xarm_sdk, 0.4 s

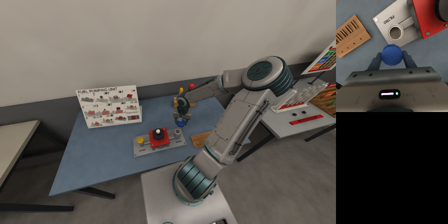R 416 -96 119, 0 0 -100, 46 89 0, 59. Base. Camera -2 127 759, 63 -19 -75, -29 -96 0
arm.set_servo_cartesian([416.3, -95.9, 118.9, 180.0, 0.3, 152.5])
arm.set_gripper_position(456)
base.move(0.0, 0.0, 0.0)

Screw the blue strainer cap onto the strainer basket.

arm.set_servo_cartesian([374.8, -66.7, 123.3, 179.9, 0.0, 191.2])
arm.set_gripper_position(379)
